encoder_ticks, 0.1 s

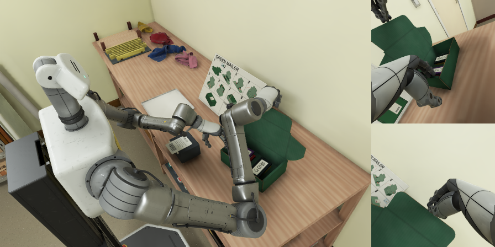R joints 42 28 -32 114 11 -70 41, 723 -91 327, 51 16 -84, 80 26 54, 0, tips 18 49 133, 26 59 136, 7 56 135, -11 55 131. L joints 24 31 -49 122 20 -65 27, 545 36 91, 14 -13 -98, -72 66 -19, 65, tips 12 -11 134, 25 -91 136, 7 -93 134, -11 -92 132. Torso joints 798. Base. Camera 92 -659 1016, 30 67 -68, 85 -51 -13
2526,2371,1679,3351,2171,1255,2509,0,18,49,133,26,59,136,7,56,135,-11,55,131,2324,2403,1494,3440,2279,1309,2351,65,12,-11,134,25,-91,136,7,-93,134,-11,-92,132,798,0,0,2048

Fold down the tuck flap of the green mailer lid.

2507,2373,1676,3378,2159,1244,2513,0,24,76,118,22,39,127,6,47,130,-11,55,131,2327,2401,1491,3434,2284,1304,2350,65,12,-10,134,25,-90,136,6,-91,136,-11,-92,132,797,0,0,2048
